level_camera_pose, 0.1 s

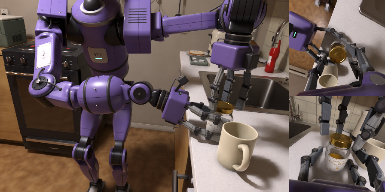R 238 320 545, 94 23 -24, -25 0 -97, 90. L 240 254 542, 0 100 -1, 87 1 49, 69. Camera 366, 2 42 91, 100 -5 0
R560580386594523476475500403090 L560564385500600499587501549069

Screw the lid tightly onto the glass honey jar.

R557580387 L560560386501600498588500548069
